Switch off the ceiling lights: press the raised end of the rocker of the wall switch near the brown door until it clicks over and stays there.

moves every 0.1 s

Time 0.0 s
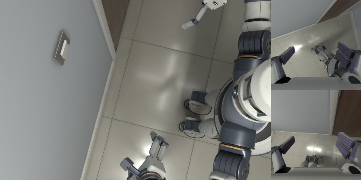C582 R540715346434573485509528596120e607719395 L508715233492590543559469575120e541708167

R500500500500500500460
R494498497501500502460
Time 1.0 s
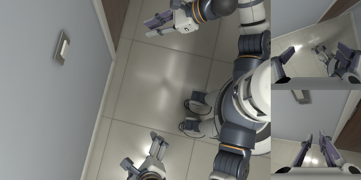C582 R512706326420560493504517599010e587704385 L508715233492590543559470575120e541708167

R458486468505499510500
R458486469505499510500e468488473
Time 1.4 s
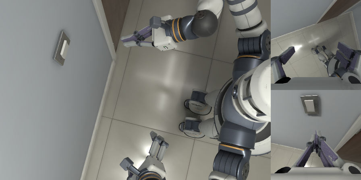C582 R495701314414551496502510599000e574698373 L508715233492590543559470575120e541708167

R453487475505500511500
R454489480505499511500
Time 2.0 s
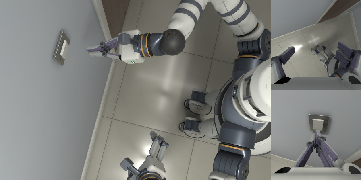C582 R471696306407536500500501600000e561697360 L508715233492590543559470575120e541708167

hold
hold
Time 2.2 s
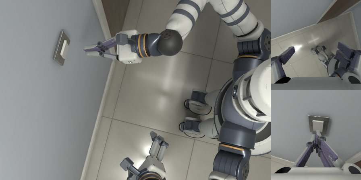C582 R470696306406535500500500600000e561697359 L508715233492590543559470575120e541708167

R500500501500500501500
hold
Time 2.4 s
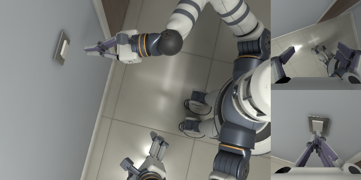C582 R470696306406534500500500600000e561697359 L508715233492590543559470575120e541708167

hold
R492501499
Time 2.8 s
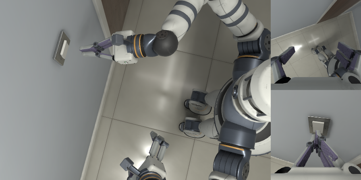C582 R466697306406535500500500600000e559698358 L508715233492590543559470575120e541708167

R482503498
R483502500
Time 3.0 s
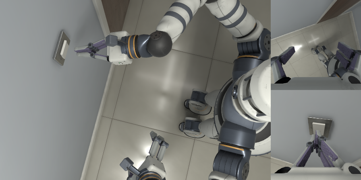C582 R463698306406535500500500600000e557699356 L508715233492590543559470575120e541708167

R483502501
R484501502
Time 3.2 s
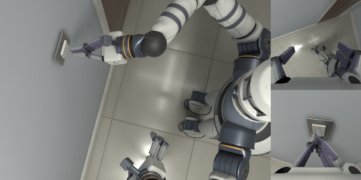C582 R459698306406535500500500600000e556700355 L508715233492590543559470575120e541708167

R487500502
R490500502
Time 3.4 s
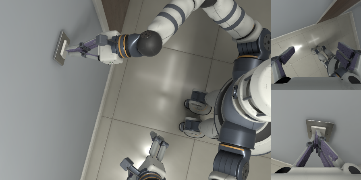C582 R457698307406535500500500600000e555700353 L508715233492590543559470575120e541708167

R492500502
R494500502
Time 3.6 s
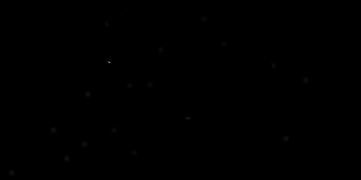C582 R455698307406534500500500600000e554700353 L508715233492590543559470575120e541708167

R496500501
hold
hold
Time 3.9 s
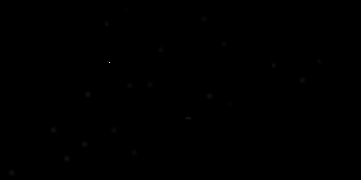C582 R455698307406534500500500600000e554701352 L508714233492590543559470575120e541708167

R506500499
R516500498500500500540
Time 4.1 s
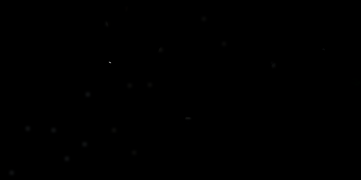C582 R457698307406534500500500600000e554700353 L508715233492590543559469575120e541708167

R531501497500500500540
R541501498500500500540
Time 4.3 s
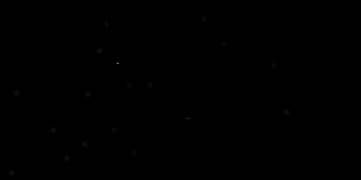C582 R464698306406534500500500600004e557699356 L508715233492590543559469575120e541708167

R546503501500500500540
R545505505500500499540e518498522
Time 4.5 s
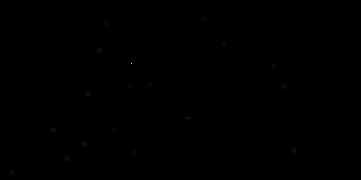C582 R473699306406533500500500600045e561698360 L508715233492590543559469575120e541708167

R541505508500500499540
R536505509500500498540
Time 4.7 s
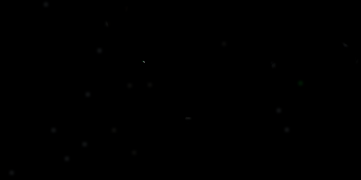C582 R481700308406533500500500600077e564698365 L508715233492590543559469575120e541708167

R529505509500500498540
R522504508500500499531
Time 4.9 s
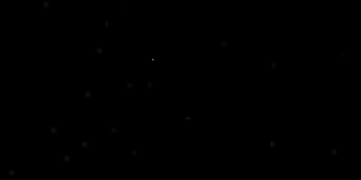C582 R487701310406533500500500600109e568698369 L508715233492590543559469575120e541708167

R512502505
R505501502
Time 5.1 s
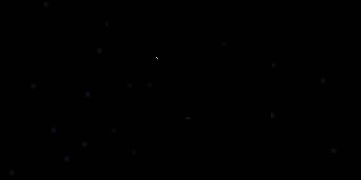C582 R489701311406533500500500600119e570699371 L508715233492590543559469575120e541708167

hold
hold
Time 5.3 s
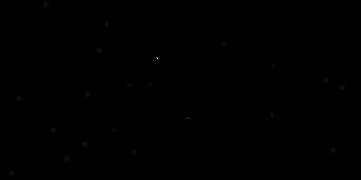C582 R489701311406534500500500600119e570699371 L508715233492590543559469575120e541708167

hold
hold
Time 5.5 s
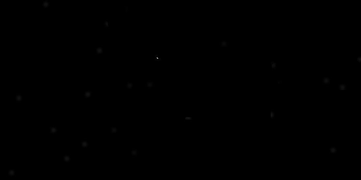C582 R489701311406534500500500600119e570698371 L508715233492590543559469575120e541708167

hold
hold
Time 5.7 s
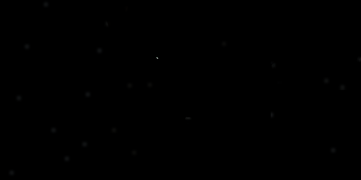C582 R489701311406534500500500600119e570698371 L508715233492590543559469575120e541708167

hold
hold
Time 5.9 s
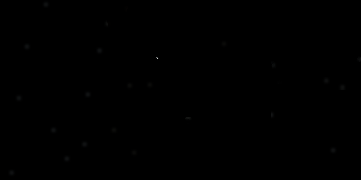C582 R489701311406534500500500600119e570698370 L508715233492590543559469575120e541708167

done
